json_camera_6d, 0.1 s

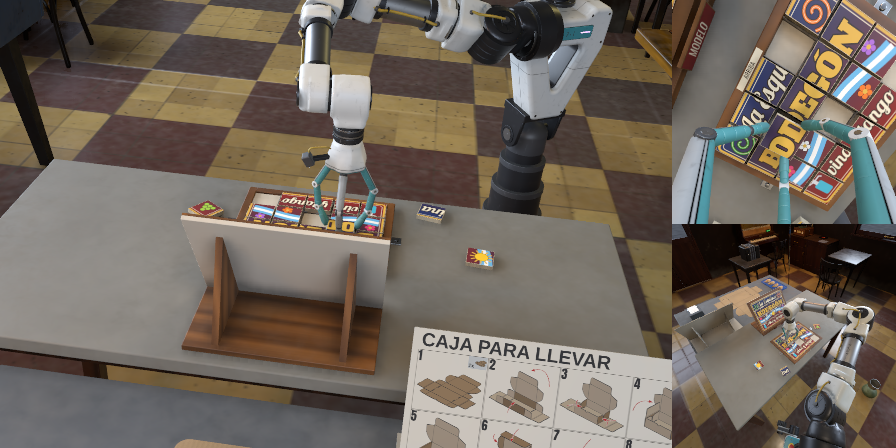R 9 6 1644, -7 84 54, 12 -53 84, 56, tips 0 -31 198, 31 18 199, -31 18 199. Base. Camera 936, 6 -84 -54
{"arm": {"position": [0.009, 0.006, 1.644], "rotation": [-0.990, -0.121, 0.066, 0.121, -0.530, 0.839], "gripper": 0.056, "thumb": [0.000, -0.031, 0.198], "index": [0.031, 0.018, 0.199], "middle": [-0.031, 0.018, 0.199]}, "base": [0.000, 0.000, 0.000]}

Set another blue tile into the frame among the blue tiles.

{"arm": {"position": [0.009, 0.015, 1.647], "rotation": [-0.989, -0.126, 0.073, 0.129, -0.530, 0.838], "gripper": 0.041, "thumb": [0.000, -0.029, 0.198], "index": [0.021, 0.016, 0.197], "middle": [-0.021, 0.016, 0.197]}, "base": [0.000, 0.000, 0.000]}
